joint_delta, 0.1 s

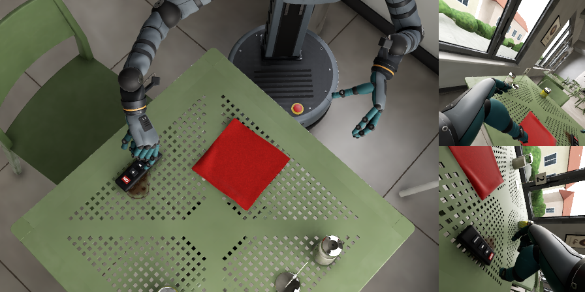R joints 45 61 -14 63 74 -63 -77, 550 -510 862, 42 -43 -80, 71 70 0, 46, tips 15 5 124, 15 88 125, 6 44 74, -10 40 66, -21 39 60. L joints 24 26 -15 131 32 -66 85, 484 46 955, 35 -86 -37, -93 -35 -5, 96, tips 15 12 123, 21 -106 124, 4 -106 125, -13 -107 122, -28 -104 102. Torso joints 599. Camera 1123 -352 2541, -33 4 -94, 4 100 2

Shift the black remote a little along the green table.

R509501499502496491504499t500500500i500500500m500500499r500500500l500500500 L513499500501504487504500 T475
